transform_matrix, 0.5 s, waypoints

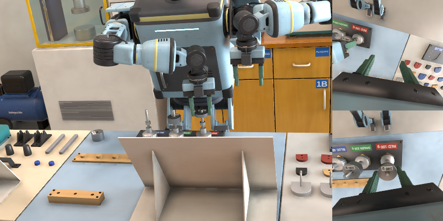R 332 105 133, 0 0 -100, -16 99 0, 49. L 323 280 241, 0 0 -100, -1 100 0, 70. Base. Camera 1884 470 862, -87 -28 -41, -25 96 -12
right matrix: -0.987 -0.158 0.002 0.332 -0.158 0.987 0.000 0.105 -0.002 -0.001 -1.000 0.133; gripper: 0.049
left matrix: -1.000 -0.007 0.001 0.323 -0.007 1.000 -0.004 0.280 -0.001 -0.004 -1.000 0.241; gripper: 0.070
base: 0.000 0.000 0.000

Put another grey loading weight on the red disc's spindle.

right matrix: -0.987 -0.160 -0.004 0.332 -0.160 0.987 -0.007 0.105 0.005 -0.006 -1.000 0.105; gripper: 0.039
left matrix: -1.000 -0.010 0.002 0.323 -0.010 1.000 0.000 0.280 -0.002 0.000 -1.000 0.241
base: 0.000 0.000 -0.001
